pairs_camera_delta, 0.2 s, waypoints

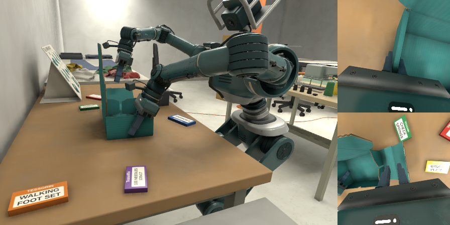R -235 -150 989, -27 96 6, -33 -16 93, 20. L -125 60 733, -50 86 11, -33 -30 89, 9. Base. Camera 319, 4 -95 -31

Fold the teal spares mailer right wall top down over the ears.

R: position x=-20 y=-7 z=+56 rotation rx=-4.2 ry=+1.2 rz=-5.7 grip=-13 | L: position x=-1 y=+4 z=+0 rotation rx=-0.4 ry=-0.4 rz=+0.6 grip=-9 | base forward=+0 left=+0 turn_left=+0.0
